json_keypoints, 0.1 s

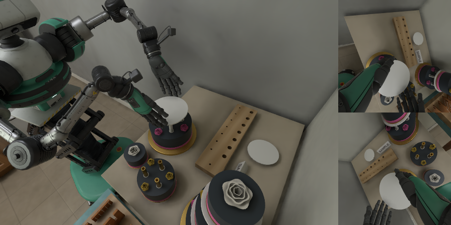R 616 42 278, 23 89 -40, 35 -46 -81, 28, tips 56 104 74, 26 141 101, 5 153 102, -17 145 97, -39 120 88. L 615 89 280, 26 -88 -40, -32 -47 82, 29, tips 55 -104 74, 26 -143 97, 5 -153 102, -18 -145 98, -40 -123 85. Base. Camera 852 -369 678, -32 62 -71, 93 35 -11
{"right": {"points": [588.0, -64.5, 326.6, 607.1, 52.9, 297.7, 623.9, 30.8, 258.7], "thumb": [55.9, 103.9, 74.3], "index": [26.2, 140.6, 100.7], "middle": [4.7, 153.0, 101.8], "ring": [-17.3, 145.3, 97.0], "little": [-39.3, 120.4, 88.5]}, "left": {"points": [583.8, 194.9, 327.6, 607.3, 78.0, 299.7, 623.1, 101.0, 259.5], "thumb": [55.4, -104.1, 74.4], "index": [26.4, -143.0, 96.7], "middle": [4.5, -153.1, 102.2], "ring": [-17.7, -144.9, 97.5], "little": [-40.2, -123.2, 85.0]}, "base": [0.0, 0.0, 0.000]}

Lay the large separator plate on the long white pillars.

{"right": {"points": [580.5, -37.4, 320.0, 600.0, 78.2, 289.5, 612.1, 63.8, 261.4], "thumb": [55.6, 103.9, 73.6], "index": [26.4, 143.0, 97.4], "middle": [3.2, 145.8, 109.1], "ring": [-16.0, 133.9, 108.3], "little": [-40.0, 123.1, 84.9]}, "left": {"points": [575.4, 200.3, 319.0, 599.6, 83.0, 295.0, 614.4, 102.7, 256.7], "thumb": [55.3, -104.4, 74.6], "middle": [2.6, -146.2, 109.8], "ring": [-16.6, -133.6, 108.5]}}
